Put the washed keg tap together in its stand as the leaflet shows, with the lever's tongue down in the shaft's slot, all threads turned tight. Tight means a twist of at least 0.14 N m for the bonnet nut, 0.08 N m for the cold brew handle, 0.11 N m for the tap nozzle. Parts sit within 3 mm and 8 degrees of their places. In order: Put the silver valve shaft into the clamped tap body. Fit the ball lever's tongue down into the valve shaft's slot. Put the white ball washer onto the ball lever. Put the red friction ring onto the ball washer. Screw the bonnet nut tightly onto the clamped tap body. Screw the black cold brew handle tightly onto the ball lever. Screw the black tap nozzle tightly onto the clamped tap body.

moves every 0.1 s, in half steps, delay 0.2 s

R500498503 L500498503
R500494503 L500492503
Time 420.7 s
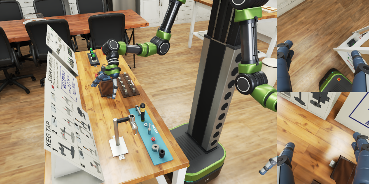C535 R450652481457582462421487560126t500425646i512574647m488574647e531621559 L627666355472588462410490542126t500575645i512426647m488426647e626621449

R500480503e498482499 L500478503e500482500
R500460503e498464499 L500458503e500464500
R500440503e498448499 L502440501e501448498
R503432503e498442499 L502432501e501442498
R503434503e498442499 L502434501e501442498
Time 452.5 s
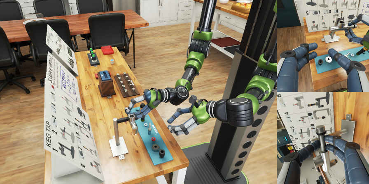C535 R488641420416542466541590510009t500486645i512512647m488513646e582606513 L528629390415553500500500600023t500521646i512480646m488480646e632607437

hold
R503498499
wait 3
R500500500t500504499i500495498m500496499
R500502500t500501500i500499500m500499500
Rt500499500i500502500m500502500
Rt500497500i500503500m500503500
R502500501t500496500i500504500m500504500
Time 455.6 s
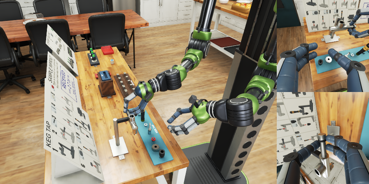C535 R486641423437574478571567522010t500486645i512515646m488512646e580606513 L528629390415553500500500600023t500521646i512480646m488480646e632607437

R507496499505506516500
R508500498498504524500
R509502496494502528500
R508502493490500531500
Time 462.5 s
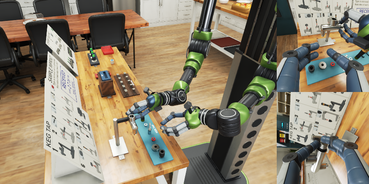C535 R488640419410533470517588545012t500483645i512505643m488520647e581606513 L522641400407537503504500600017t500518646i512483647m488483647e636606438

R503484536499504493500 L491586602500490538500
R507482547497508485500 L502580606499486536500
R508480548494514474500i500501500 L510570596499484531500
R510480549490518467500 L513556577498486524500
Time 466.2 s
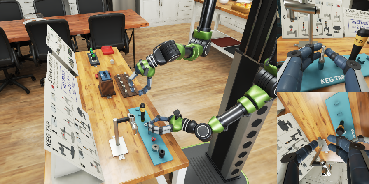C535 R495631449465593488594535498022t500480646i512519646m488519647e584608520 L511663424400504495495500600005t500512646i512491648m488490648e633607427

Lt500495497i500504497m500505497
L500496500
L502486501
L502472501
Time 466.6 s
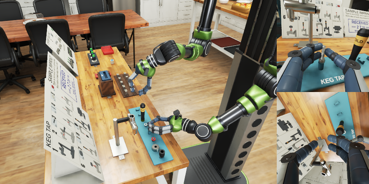C535 R495631449465593488594535498022t500480646i512519646m488519647e584608520 L511663424400504495495500600003t500512645i512491647m488491647e633607426

R502498501 L502454501
L498434499499498502500
L490410490
L479392480
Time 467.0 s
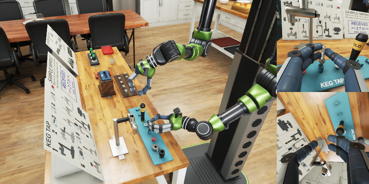C535 R495631449465593488594535498022t500480646i512519646m488519647e583608520 L511658424400504495495500600003t500512645i512491647m488491647e636607427

L470376470502496501500
L466370466
L464368465500496500500
L463370464499496502500
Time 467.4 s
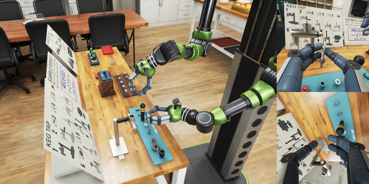C535 R495631449465593488594535498022t500480646i512519646m488519647e583607520 L508643421400503493493500600003t500512645i512491647m488491647e640606429

L461384463
L456406463
L451438460
L448466458500498500500
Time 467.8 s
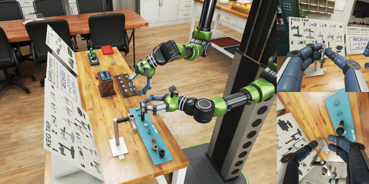C535 R495631449465593488594535498022t500480646i512519646m488519647e583607520 L501623415400503492492500600003t500512645i512491647m488491647e638606429

L452486463
L462498470
L476500481
hold
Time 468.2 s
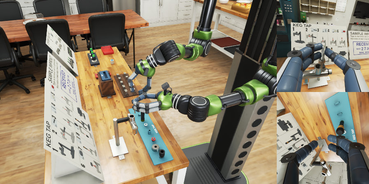C535 R495631449465593488594535498022t500480646i512519646m488519647e583608520 L493619409400503491491500600003t500512645i512491647m488491647e630608427

hold
hold
hold
hold
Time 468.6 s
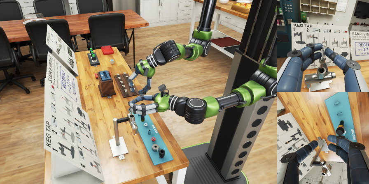C535 R495631449465593488594535498022t500480646i512519646m488519647e584608520 L491619407400503491491500600003t500512645i512491647m488491647e628608426

L501502503501498503500
L503504504502494505500
L504508505502492505500
L505512503
L505514503
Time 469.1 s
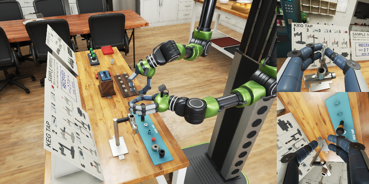C535 R495631449465593488594535498022t500480646i512519646m488519647e583608520 L491619407401502489489499599003t500512645i512491647m488491647e629608426

L504514502
L502514501
L502514501
L502514501
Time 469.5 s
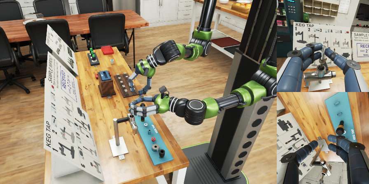C535 R495631449465593488594535498022t500480646i512519646m488519647e583608520 L492622408401501487487499599003t500512645i512491647m488491647e629608427

L502514501
L502514501
L502514501
L502516501
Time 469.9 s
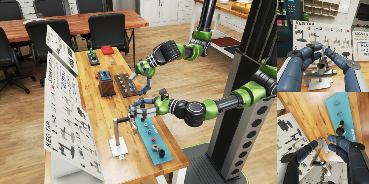C535 R495631449465593488594535498022t500480646i512519646m488519647e583608520 L491624407401501487487499599003t500512645i512491647m488491647e629608426

L501514503
L501514503
L503514504
L504516502
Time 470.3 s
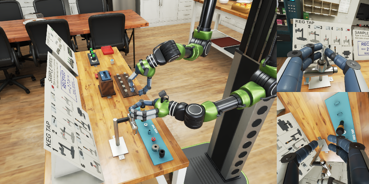C535 R495631449465593488594535498022t500480646i512519646m488519647e583608520 L491626407401501487487499599003t500512645i512491647m488491647e628608426

L504516502
L502512501
hold
hold
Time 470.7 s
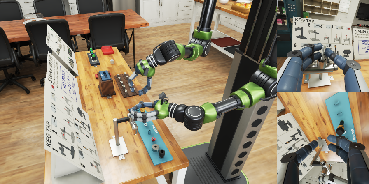C535 R495631449465593488594535498022t500480646i512519646m488519647e583608520 L491629408401501487487499599003t500512645i512491646m488491647e628608426

Lt500496499i500503500m500503499
Lt500496498i500503499
Lm500504499
Lt500495498
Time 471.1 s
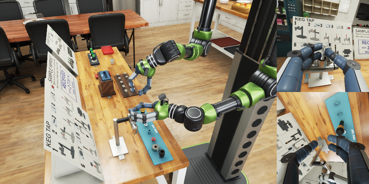C535 R495631449465593488594535498022t500480646i512519646m488519647e583607520 L491629408401501487487499599004t500512645i512491647m488491647e628608426

R504502497501502498500t500501500i500499500m500499500 Lt500498499i500502499m500502499
R510508490501504494500 L506502501t500500501i500500501m500500499
R516518479503510486500 Lt500502500i500498500m500498500
R524530468503516477500 Lt500503500i500497500m500497500
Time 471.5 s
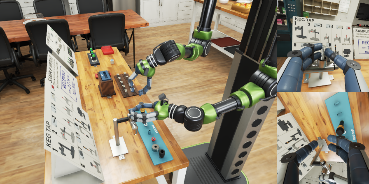C535 R495631449465593488594535498021t500481646i512518646m488518647e583607520 L491629408401501487487499599004t500512645i512491647m488491647e628608426

R529540459504520471500 L511500501t500504500i500496500m500496500
R533548456506522467500 L523498503t500506500i500492500m500491500
R532556458506520467500 L541496504t500507500i500491500m500489500
R528566465507516470500 L559492500500502500500t500511500i500487499m500483499
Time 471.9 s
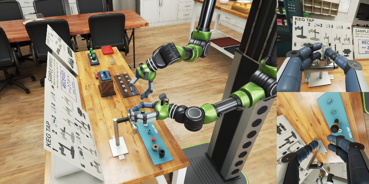C535 R499636444475597492597524491020t500481646i512518646m488518647e579606513 L492629408401501487487499599011t500516645i512487647m488488647e629608426

R526580473506512472500 L569488481501504498500t500508500m500490500
R521596482506506476500 L572488455500508496500i500494500m500495500
R517600486506502480500 L569492426500512491500
R509590491503500486500 L565494404499514488500m500501500
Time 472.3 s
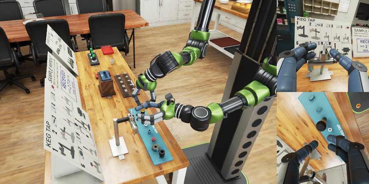C535 R503647438491600498598509483020t500481646i512518646m488518647e575604506 L501629406401502489488499599034t500526645i512475646m488473646e635607430

R507568495503500490500 L563496391499516486500
R504540497 L562496384499516486500
L562496381499518486500
L564496380499518486500
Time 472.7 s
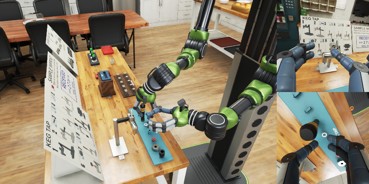C535 R505660437499600500598501483020t500481646i512518646m488518647e573603504 L510628392400507496496499600036t500527645i512474647m488474646e630607432

L559496391499516486500
L550496407499512488500
L536498433499510490500
L521498461
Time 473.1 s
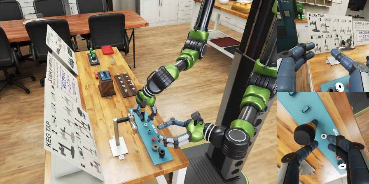C535 R505662437499600500598501483020t500481646i512518646m488518647e573603504 L519628375401514505505500600036t500527645i512474647m488474646e621608424

L511498483499502497500
hold
hold
hold
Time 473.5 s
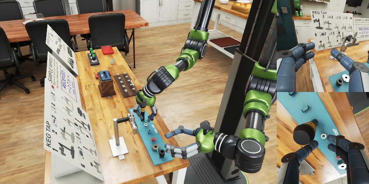C535 R505662436499600500598501483020t500481646i512518646m488518647e573603504 L523628368402517508508500600036t500527645i512474647m488474646e619608420

hold
R502522501
R502542501499498497500
R501556503
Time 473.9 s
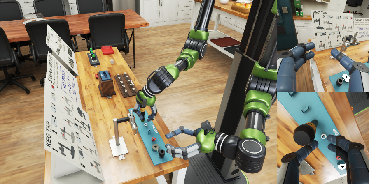C535 R505662436499600500598501483020t500481646i512518646m488518647e573603504 L523628368402517508508500600036t500527645i512474647m488474646e619608420

R501552503t500505500i500496500m500495500
R501540503
R501526503t500505500i500495500m500495500
Rt500506500i500495500m500494500
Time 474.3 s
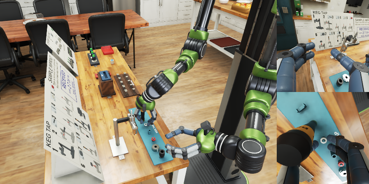C535 R505670436501600500599499483014t500484646i512515646m488515647e572602503 L523628368402517508508500600036t500527645i512474647m488474646e619608420

Rt500505500i500495500m500495500
Rt500506500i500495500m500494500
Rt500503499i500499500m500498499 L501498503
Rt500506497i500497498m500496498
Rt500507496i500495497m500494497
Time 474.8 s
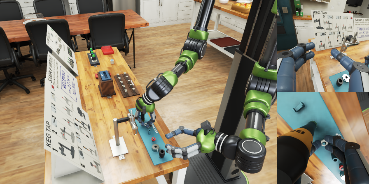C535 R505672436501600500599499483006t500488646i512512647m488511648e572602503 L523628368402517508508500600036t500527645i512474647m488474646e619608420

R501488503
R502472501t500508497i500493498m500493497
R500444496
R497418489500498500500
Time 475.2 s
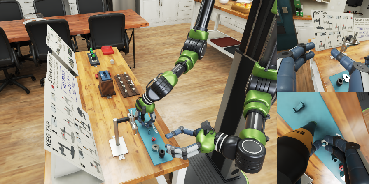C535 R505671436501600500599499483005t500489645i512511646m488511647e572602503 L523628368402517508508500600036t500527645i512474647m488474646e619608420

R492392477500494500500
R487376466500490500500
R483366459500488500500
R482362454500486500500
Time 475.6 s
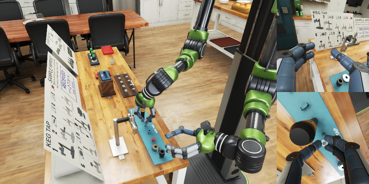C535 R504659434500600500599500485004t500490645i512511647m488510647e571602502 L523628368402517508508500600036t500527645i512474647m488474646e619608420

R482360454500486500500
R482360454500486500500
R480370453500486500500
R478386452500488500500
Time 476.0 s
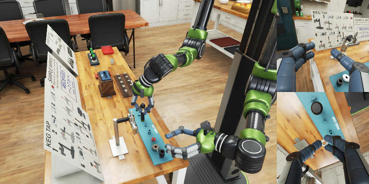C535 R501638427500600500600500492004t500490645i512511647m488510647e566598494 L523628368402517508508500600036t500527645i512474647m488474646e619608420

R473418449500488500500
R469446444500488500500
R465478443500488500500
R462496443500490500500
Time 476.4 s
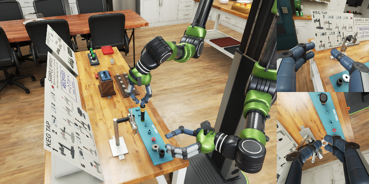C535 R497622419500600500600500499004t500490645i512511647m488510647e561592486 L523628368402517508508500600036t500527645i512474647m488474646e619608420

R466506450500492500500
R472508460498494499500
R484506475
hold
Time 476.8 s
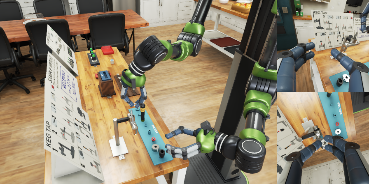C535 R491621410501600501600499504004t500490645i512511647m488510647e556586479 L523628368402517508508500600036t500527645i512474647m488474646e619608421

R498500499499498502500
hold
hold
hold
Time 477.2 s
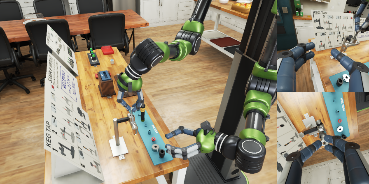C535 R489622408501600500600499506004t500490645i512511647m488510647e555584478 L523628368402517508508500600036t500527645i512474647m488474646e619608421

hold
hold
hold
R501500503
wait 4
R499500502
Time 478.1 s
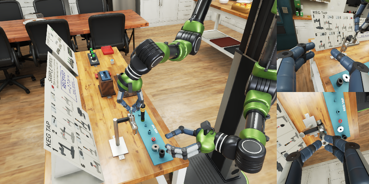C535 R489622408500600500600500506004t500490645i512511647m488510647e555585478 L523628368402517508508500600036t500527645i512474647m488474646e619608421

R498500499498502499500
R498504499
R500506500
R501506503
R503504504
R503504504
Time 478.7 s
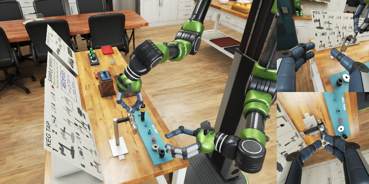C535 R489623407501600500600499505004t500490645i512511647m488510647e555584478 L523628368402517508508500600036t500527645i512474647m488474646e619608421

hold
R501502503t500507498i500492497m500494498
R501502503
R501504503
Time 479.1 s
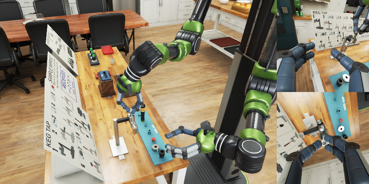C535 R489624407501600500600499505004t500490645i512511647m488510647e555584478 L523628368402517508508500600036t500527645i512474647m488474646e619608421

R501508503
R503510504
R503512504
R503512504
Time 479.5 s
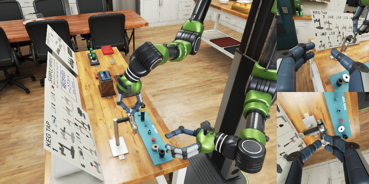C535 R489625407501600500600499505004t500489646i512511647m488510647e555584478 L523628368402517508508500600036t500527645i512474647m488474646e619608421

R501514503
R501514503
R501514503
R503514504
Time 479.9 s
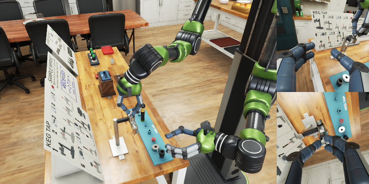C535 R489627407501600500600499505004t500489646i512511647m488510647e555585479 L523628368402517508508500600036t500527645i512474647m488474646e619608421

R504514502
hold
hold
R501500503
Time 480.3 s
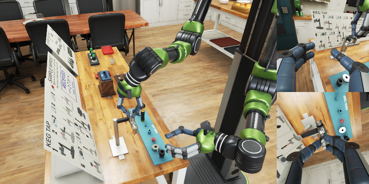C535 R489630407501600500600499505004t500489646i512511647m488510647e555585479 L523628368402517508508500600036t500527645i512474647m488474646e619608421

hold
hold
R501498503t500504498i500497498m500497499
R501496503t500499500i500499500m500499500
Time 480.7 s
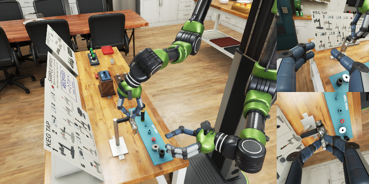C535 R489630407501600500600499505004t500489646i512511647m488510647e555585479 L523628368402517508508500600036t500527645i512474647m488474646e619608421

Rt500498500i500502500m500502500
R501492503t500498500i500503500m500503500
R503480504t500497500i500504500m500504500
R503460504t500492500i500508500m500508500
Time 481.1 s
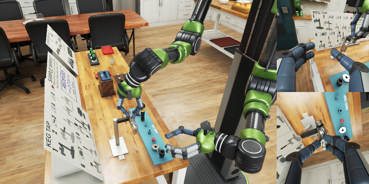C535 R489630407501600500600499505009t500487646i512512647m488512647e555585479 L523628368402517508508500600036t500527645i512474647m488474646e619608421

R505436503t500493499
R513422505t500498499i500502500m500502500
R541442513t500498499i500501500m500502500
R573480521t500499500
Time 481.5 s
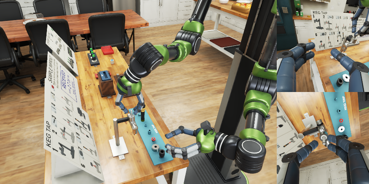C535 R489622407501600499600499505022t500480646i512519647m488518647e555584478 L523628368402517508508500600036t500527645i512474647m488474646e619608421

R594522528
R601550527500502500500
R587576524
R569596519502506501500
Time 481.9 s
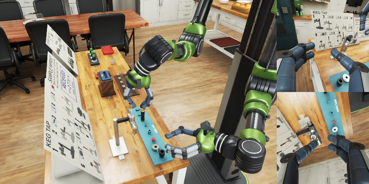C535 R501622410500600499600500505023t500479646i512519647m488519647e562590482 L523628368402517508508500600036t500527645i512474647m488474646e619608421

R547616514502506501500
R532630508500508500500
R522636505500508500500
R520636506500510500500
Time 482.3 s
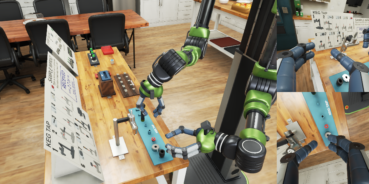C535 R510638412500600500600500502023t500479646i512519647m488519647e568595488 L523628368402517508508500600036t500527645i512474647m488474646e619608420

R516618504
R513596505499506502500
R509562505
hold
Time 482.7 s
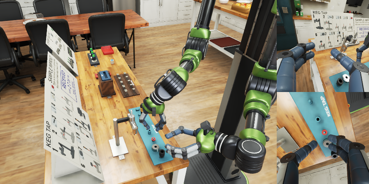C535 R512657412500600500600500498023t500479646i512519647m488519647e570596488 L523628368402517508508500600036t500527645i512474647m488474646e619608420

hold
hold
hold
hold
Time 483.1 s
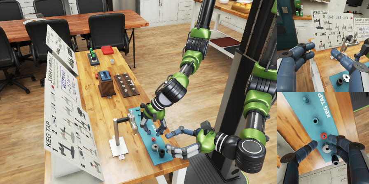C535 R513662413500600500600500497023t500479646i512519647m488519647e570596489 L523628368402517508508500600036t500527645i512474647m488474646e619608421

R502520501
R502542501501502498500
R502554501
R502552501t500505500i500496500m500495500
R501540503i500495500m500494500
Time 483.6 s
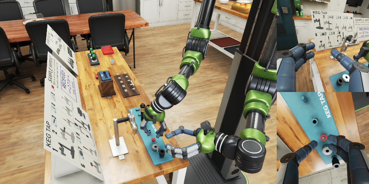C535 R513666412500600500600500496023t500479646i512519647m488519647e569595487 L523628368402517508508500600036t500527645i512474647m488474646e619608420

R501526503t500505500i500495500m500494500
Rt500505500i500495500m500494500
R501504503t500502499i500498499m500498499
Rt500505498i500496498m500496498
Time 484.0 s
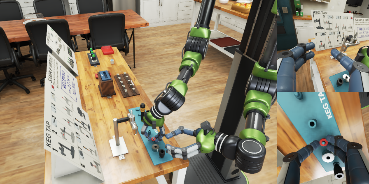C535 R513672412501600501600500496012t500485646i512514647m488514647e569595486 L523628368402517508508500600036t500527645i512474647m488474646e619608421

Rt500507497i500495498m500495498
hold
R501498503
R503488504i500495498
